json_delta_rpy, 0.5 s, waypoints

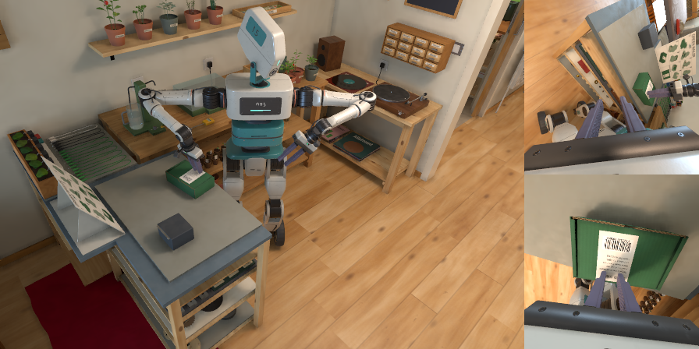R 222 -320 92, -18 19 -97, -70 -72 -1, 26. L 299 110 191, 7 -69 -72, 7 -72 69, 40. Base. Camera 1751 -194 1307, -77 11 -63, 10 99 5

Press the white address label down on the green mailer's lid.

{"right": {"position": {"x": 9.4, "y": -3.0, "z": 24.9}, "rotation": {"roll": 0.3, "pitch": 0.1, "yaw": 0.0}, "grip": 0.52}, "left": {"position": {"x": 0.3, "y": -0.5, "z": -0.5}, "rotation": {"roll": -0.5, "pitch": 0.6, "yaw": 0.4}}, "base": {"forward": -0.1, "left": 0.0, "turn_left": 0.0}}
